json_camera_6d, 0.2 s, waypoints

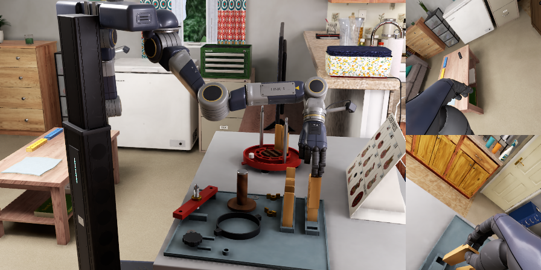R 325 102 1287, 1 95 32, -20 31 -93, 3, tips 15 37 124, 24 55 125, 6 55 125, -10 41 57, -22 42 51. L -440 -238 2168, 6 97 25, 20 23 -95, 96, tips 15 12 123, 21 -106 124, 4 -106 125, -13 -107 122, -28 -104 102. Base. Camera 715, -1 -95 -32
{"right": {"position": [0.325, 0.102, 1.287], "rotation": [0.979, 0.056, -0.194, -0.201, 0.311, -0.929], "gripper": 0.003, "thumb": [0.015, 0.037, 0.124], "index": [0.024, 0.055, 0.125], "middle": [0.006, 0.055, 0.125], "ring": [-0.010, 0.041, 0.057], "little": [-0.022, 0.042, 0.051]}, "left": {"position": [-0.440, -0.238, 2.168], "rotation": [0.977, -0.110, 0.180, 0.201, 0.229, -0.952], "gripper": 0.096, "thumb": [0.015, 0.012, 0.123], "index": [0.021, -0.106, 0.124], "middle": [0.004, -0.106, 0.125], "ring": [-0.013, -0.107, 0.122], "little": [-0.028, -0.104, 0.102]}, "base": [0.000, 0.000, 0.000]}

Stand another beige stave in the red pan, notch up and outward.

{"right": {"position": [0.326, 0.054, 1.289], "rotation": [0.988, 0.041, -0.148, -0.153, 0.315, -0.937], "gripper": 0.000, "thumb": [0.017, 0.054, 0.118], "index": [0.022, 0.048, 0.123], "middle": [0.006, 0.048, 0.122], "ring": [-0.011, 0.042, 0.056], "little": [-0.021, 0.042, 0.051]}, "left": {"position": [-0.440, -0.238, 2.168], "rotation": [0.978, -0.109, 0.180, 0.201, 0.227, -0.953], "gripper": 0.096, "thumb": [0.015, 0.012, 0.123], "index": [0.021, -0.106, 0.124], "middle": [0.004, -0.106, 0.125], "ring": [-0.013, -0.107, 0.122], "little": [-0.028, -0.104, 0.102]}, "base": [0.000, 0.000, 0.000]}
